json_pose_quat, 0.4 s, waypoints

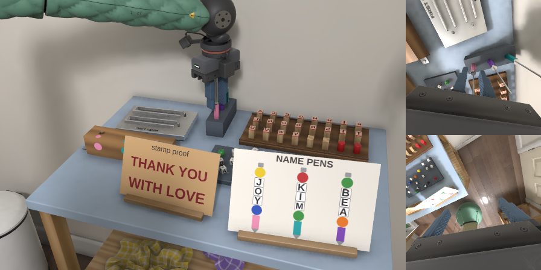R 717 -256 327, 0 0 -100, 0 -100 0, 110. L 909 260 89, 0 0 -100, 96 -29 0, 26. Camera 154 -184 553, 71 46 -54, 52 -85 -3
{"right": {"position": [0.717, -0.256, 0.327], "rotation": [0.001, 1.000, 0.000, -0.001], "gripper": 0.110}, "left": {"position": [0.909, 0.260, 0.089], "rotation": [0.001, -0.803, -0.595, 0.000], "gripper": 0.026}}

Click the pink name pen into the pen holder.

{"left": {"position": [0.908, 0.260, 0.086], "rotation": [0.001, -0.803, -0.596, 0.000], "gripper": 0.000}}
